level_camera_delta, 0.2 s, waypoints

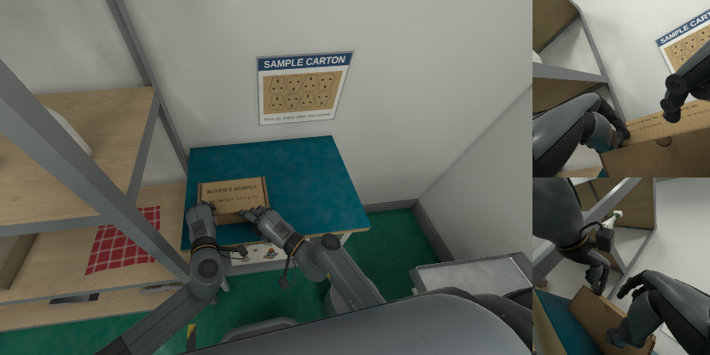R -49 617 302, -62 60 51, -43 -80 42, 35, tips 17 12 123, 27 81 125, 6 44 75, -13 40 67. L -167 614 343, -3 71 71, 41 66 -64, 0, tips 12 -48 120, 23 -44 122, 6 -44 69, -13 -41 62. Base. Head -12 53. Camera 1497, 0 80 60, 100 0 0

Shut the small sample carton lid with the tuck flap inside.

R503499499500500501501t500500500i500500500m500500501r500502501 L500504500500500500501t506497499i499506498m500500500r500500500 B500500500 E498500
